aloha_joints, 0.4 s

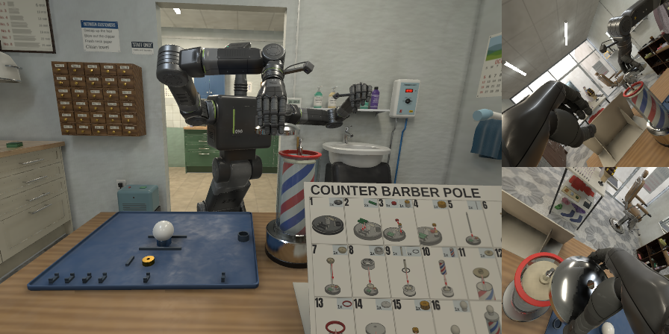R joints 119 27 -101 91 -103 92 -86, 545 -134 355, 3 4 -100, 84 -54 0, 96, tips 15 -18 120, 21 113 121, 4 113 122, -12 109 121, -29 104 102. L joints 47 84 -23 113 134 -39 -41, 443 269 426, 48 -51 -71, -40 60 -69, 16, tips 15 -31 124, 21 -62 125, 4 -62 126, -12 -62 122, -28 -65 109. Torso joints 314. Base. Camera 1103 -502 397, -87 45 -22, 45 89 2
[0.818, 1.458, -0.396, 1.964, 2.335, -0.687, -0.719, 0.16, 0.015, -0.031, 0.124, 0.021, -0.062, 0.125, 0.004, -0.062, 0.126, -0.012, -0.062, 0.122, -0.028, -0.065, 0.109, 2.081, 0.479, -1.759, 1.593, -1.793, 1.611, -1.501, 1.00, 0.015, -0.018, 0.120, 0.021, 0.113, 0.121, 0.004, 0.113, 0.122, -0.012, 0.109, 0.121, -0.029, 0.104, 0.102, 0.314, 0.000, 0.000, 0.000]

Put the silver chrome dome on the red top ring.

[0.821, 1.458, -0.397, 1.969, 2.331, -0.685, -0.713, 0.16, 0.015, -0.031, 0.124, 0.021, -0.063, 0.126, 0.004, -0.063, 0.126, -0.012, -0.062, 0.122, -0.028, -0.065, 0.109, 2.046, 0.254, -1.765, 1.303, -1.790, 1.652, -1.455, 1.00, 0.012, -0.003, 0.123, 0.020, 0.097, 0.126, 0.005, 0.105, 0.124, -0.011, 0.100, 0.123, -0.029, 0.104, 0.102, 0.314, 0.000, 0.000, 0.000]
